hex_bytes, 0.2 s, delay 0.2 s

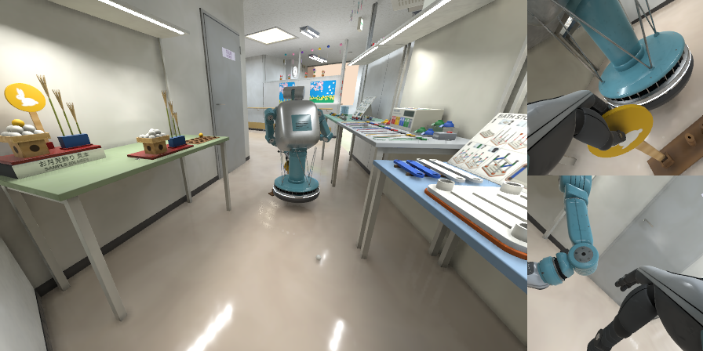R 346 516 2339, -37 92 12, -87 -39 29, 96, tips 15 -12 123, 21 105 125, 4 107 125. L 285 708 2159, -2 100 -6, -56 4 83, 3, tips 14 -38 124, 21 -56 125, 3 -56 125. Base. Camera 1036, -1 37 93, 100 1 0

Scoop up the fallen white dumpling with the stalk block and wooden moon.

800800800800800800000800800800800800800800800800800803810800800800FFF800800800800800800800800800800800800
